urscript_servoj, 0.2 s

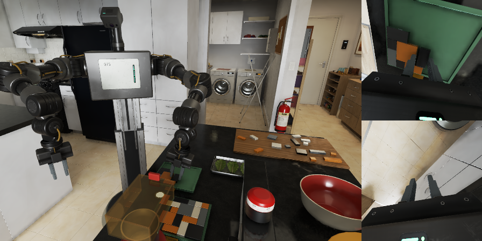R joints 93 23 -111 79 -70 6 120, 589 -225 1012, 0 0 -100, -45 90 0, 30. L joints 82 25 -106 64 -66 13 102, 592 238 942, -10 -18 -98, 46 86 -21, 30. Torso joints 881. Base. Camera 1329 118 1496, -92 18 -36, 19 98 0
servoj([1.6165, 0.4019, -1.9433, 1.3812, -1.2303, 0.1084, 2.0985]) # right
rq_move(186) # right
servoj([1.4236, 0.4317, -1.8528, 1.1108, -1.1570, 0.2316, 1.7863]) # left
rq_move(186) # left
set_torso([0.881])
set_base([0.000, 0.000, 0.0000])

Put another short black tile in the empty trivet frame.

servoj([1.6165, 0.4007, -1.9435, 1.3798, -1.2309, 0.1092, 2.0983]) # right
servoj([1.4203, 0.4333, -1.8433, 1.1374, -1.1585, 0.2148, 1.8082]) # left
set_base([0.000, 0.000, 0.0002])
